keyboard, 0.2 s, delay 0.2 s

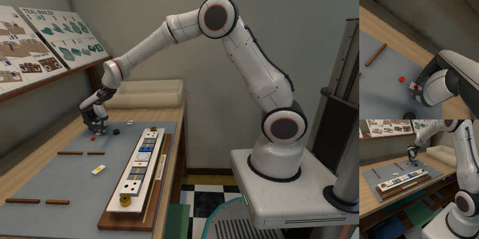R -385 397 737, -1 100 1, -98 -1 19, 3, tips 21 48 176, 22 84 178, 9 62 103, -14 57 92, -30 56 83. Base. Camera 429, -3 45 89, 100 6 0

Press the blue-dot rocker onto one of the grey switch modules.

> r1 x3 middle 0 0 -2 ring 0 0 -3 little 0 0 -1
